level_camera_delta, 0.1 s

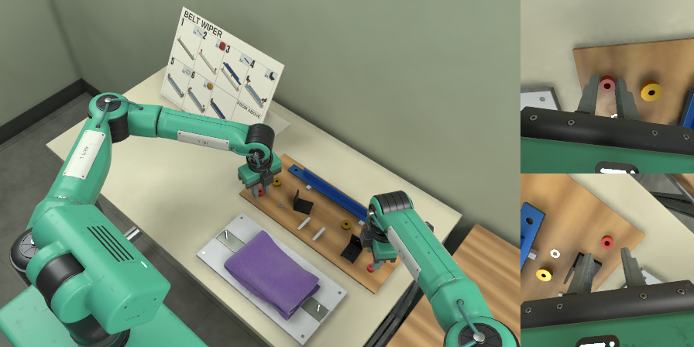R 264 1067 579, 0 100 0, 6 0 -100, 37. L -14 1116 816, 0 100 0, 84 0 54, 23. Base. Camera 1131, -1 79 62, 100 1 0

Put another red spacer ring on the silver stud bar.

R502527501500500500500 L501500501500500500477 B500500500
